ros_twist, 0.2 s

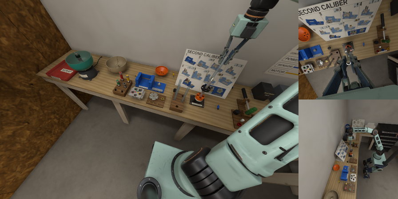R 566 -71 361, -1 0 -100, 0 -100 0, 15. Base. Camera -12 158 678, 54 18 -82, 32 -95 0

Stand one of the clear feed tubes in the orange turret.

twist: {linear: {x: -0.007, y: 0.008, z: -0.032}, angular: {x: 0.00, y: 0.00, z: 0.00}}
gripper: {position: 0.000}
cmd_vel: {linear: {x: 0.000, y: 0.000}, angular: {z: 0.00}}
